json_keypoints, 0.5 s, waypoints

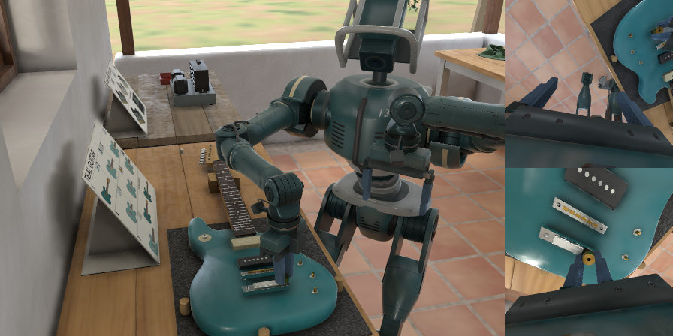R 529 1 83, 0 1 -100, -100 7 1, 21. L 377 176 245, 0 0 -100, 0 -100 0, 110. Base. Camera 1293 435 745, -75 -51 -42, -55 83 -2
{"right": {"points": [529.6, -0.9, 202.5, 549.7, -0.7, 82.4, 508.4, 2.3, 82.6]}, "left": {"points": [377.2, 176.4, 365.3, 377.4, 111.3, 245.4, 377.2, 241.3, 245.2]}, "base": [0.0, 0.0, 0.000]}

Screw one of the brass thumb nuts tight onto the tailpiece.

{"right": {"points": [529.7, -0.6, 200.5, 533.4, -8.4, 80.4, 524.8, 10.1, 80.6]}, "left": {"points": [377.7, 176.2, 365.2, 377.8, 111.1, 245.2, 377.6, 241.1, 245.1]}, "base": [-0.3, -0.4, -0.001]}
